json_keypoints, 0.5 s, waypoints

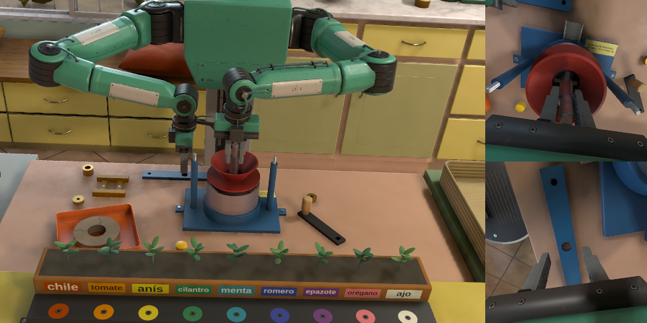R 416 -141 830, 0 0 -100, 100 0 0, 50. L 570 -5 957, -1 0 -100, 0 100 0, 22. Base. Camera 1823 -74 1791, -83 6 -56, 3 100 6
{"right": {"points": [415.0, -141.5, 950.0, 380.7, -141.5, 829.8, 450.4, -141.2, 830.1]}, "left": {"points": [570.8, -5.8, 1077.4, 570.0, 15.8, 957.5, 569.8, -26.3, 957.3]}, "base": [0.0, 0.0, 0.000]}

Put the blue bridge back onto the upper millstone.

{"right": {"points": [414.8, -141.6, 949.9, 380.5, -141.6, 829.8, 450.1, -141.3, 830.1]}, "left": {"points": [570.4, -5.5, 1067.9, 569.6, 5.1, 947.9, 569.5, -14.9, 947.8]}}
